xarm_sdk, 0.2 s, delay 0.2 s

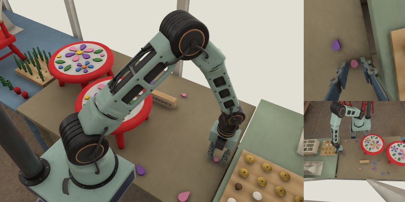R 388 -289 28, 0 0 -100, 2 -100 0, 35. Base. Camera -190 -356 917, 58 37 -73, 54 -84 -1
arm.set_servo_cartesian([388.3, -289.3, 27.6, 179.9, 0.0, 1.1])
arm.set_gripper_position(218)
base.move(0.0, 0.0, 0.0)

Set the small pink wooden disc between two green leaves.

arm.set_servo_cartesian([388.5, -289.0, 27.7, 179.9, 0.0, 1.1])
arm.set_gripper_position(9)
base.move(0.0, -0.1, 0.0)
